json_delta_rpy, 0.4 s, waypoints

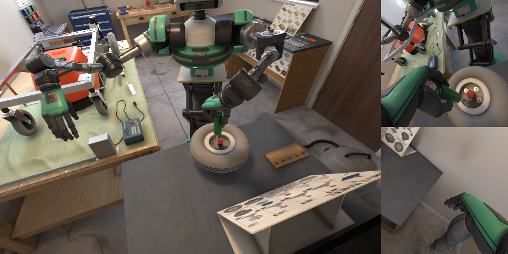R 584 -437 280, 0 0 -100, 89 46 0, 95, tips 15 -8 124, 21 102 126, 4 102 125, -12 103 122, -27 100 104. L 529 78 256, 1 1 -100, 74 67 1, 29, tips 14 -23 124, 24 -68 125, 6 -66 125, -10 -43 56, -22 -42 51. Base. Camera 1016 49 690, -72 -11 -69, -8 99 -7

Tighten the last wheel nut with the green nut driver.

{"right": {"position": {"x": -0.3, "y": 1.3, "z": 0.9}, "rotation": {"roll": -0.1, "pitch": 0.0, "yaw": 0.0}, "thumb": {"thumb_x": -0.3, "thumb_y": -1.0, "thumb_z": 0.3}, "index": {"index_x": 0.1, "index_y": 0.6, "index_z": -0.6}, "middle": {"middle_x": 0.0, "middle_y": -0.1, "middle_z": 0.0}, "little": {"little_x": -0.3, "little_y": 1.4, "little_z": -0.8}}, "left": {"position": {"x": -0.1, "y": 2.5, "z": 2.0}, "rotation": {"roll": -0.5, "pitch": 0.2, "yaw": 49.7}, "grip": 0.41, "thumb": {"thumb_x": 1.0, "thumb_y": 4.0, "thumb_z": 0.0}, "index": {"index_x": 0.0, "index_y": -4.2, "index_z": 0.0}, "middle": {"middle_x": 0.0, "middle_y": -8.0, "middle_z": 0.0}, "ring": {"ring_x": 0.1, "ring_y": 2.2, "ring_z": 7.4}, "little": {"little_x": 0.0, "little_y": 1.6, "little_z": 5.1}}}
